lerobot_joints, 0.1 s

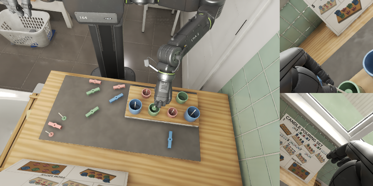R joints 162 5 -126 71 123 -81 61, 492 -25 508, 10 -6 -99, 97 -23 11, 81, tips 13 -10 103, 18 89 104, 3 90 105, -11 90 102, -24 88 86. L joints 112 66 -118 113 65 -49 49, 544 269 124, 6 0 -100, -98 17 -6, 0, tips 13 -31 104, 14 -44 105, 6 -37 61, -8 -33 54, -18 -33 49. Torso joints 705. Base. Camera 822 157 713, -48 7 -87, 3 100 6
{"right_j1.pos": 161.7, "right_j2.pos": 4.8, "right_j3.pos": -125.7, "right_j4.pos": 71.4, "right_j5.pos": 123.1, "right_j6.pos": -81.1, "right_j7.pos": 61.4, "right_grip.pos": 100, "right_thumb_x.pos": 12.6, "right_thumb_y.pos": -10.3, "right_thumb_z.pos": 103.3, "right_index_x.pos": 17.7, "right_index_y.pos": 89.0, "right_index_z.pos": 104.3, "right_middle_x.pos": 3.3, "right_middle_y.pos": 89.5, "right_middle_z.pos": 105.3, "right_ring_x.pos": -10.5, "right_ring_y.pos": 89.9, "right_ring_z.pos": 102.2, "right_little_x.pos": -23.7, "right_little_y.pos": 87.9, "right_little_z.pos": 85.8, "left_j1.pos": 112.2, "left_j2.pos": 65.6, "left_j3.pos": -118.4, "left_j4.pos": 113.2, "left_j5.pos": 64.9, "left_j6.pos": -48.6, "left_j7.pos": 48.9, "left_grip.pos": 0, "left_thumb_x.pos": 12.7, "left_thumb_y.pos": -31.1, "left_thumb_z.pos": 104.5, "left_index_x.pos": 13.9, "left_index_y.pos": -44.0, "left_index_z.pos": 105.4, "left_middle_x.pos": 5.5, "left_middle_y.pos": -36.9, "left_middle_z.pos": 60.6, "left_ring_x.pos": -8.1, "left_ring_y.pos": -33.4, "left_ring_z.pos": 54.1, "left_little_x.pos": -17.9, "left_little_y.pos": -32.8, "left_little_z.pos": 48.7, "t1.pos": 704.6, "forward.pos": 0.0, "left.pos": 0.0, "turn_left.pos": 0.0}

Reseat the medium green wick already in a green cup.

{"right_j1.pos": 161.7, "right_j2.pos": 4.8, "right_j3.pos": -125.7, "right_j4.pos": 71.4, "right_j5.pos": 123.1, "right_j6.pos": -81.1, "right_j7.pos": 61.5, "right_grip.pos": 100, "right_thumb_x.pos": 12.5, "right_thumb_y.pos": -10.3, "right_thumb_z.pos": 103.3, "right_index_x.pos": 17.8, "right_index_y.pos": 89.0, "right_index_z.pos": 104.3, "right_middle_x.pos": 3.3, "right_middle_y.pos": 89.5, "right_middle_z.pos": 105.3, "right_ring_x.pos": -10.6, "right_ring_y.pos": 89.9, "right_ring_z.pos": 102.2, "right_little_x.pos": -23.7, "right_little_y.pos": 87.8, "right_little_z.pos": 85.8, "left_j1.pos": 109.3, "left_j2.pos": 65.1, "left_j3.pos": -119.1, "left_j4.pos": 112.8, "left_j5.pos": 61.3, "left_j6.pos": -46.5, "left_j7.pos": 51.2, "left_grip.pos": 0, "left_thumb_x.pos": 13.2, "left_thumb_y.pos": -33.1, "left_thumb_z.pos": 103.9, "left_index_x.pos": 13.8, "left_index_y.pos": -42.4, "left_index_z.pos": 105.5, "left_middle_x.pos": 5.5, "left_middle_y.pos": -36.8, "left_middle_z.pos": 60.5, "left_ring_x.pos": -8.2, "left_ring_y.pos": -33.6, "left_ring_z.pos": 54.5, "left_little_x.pos": -17.8, "left_little_y.pos": -32.8, "left_little_z.pos": 48.6, "t1.pos": 704.6, "forward.pos": 0.0, "left.pos": 0.2, "turn_left.pos": 0.0}
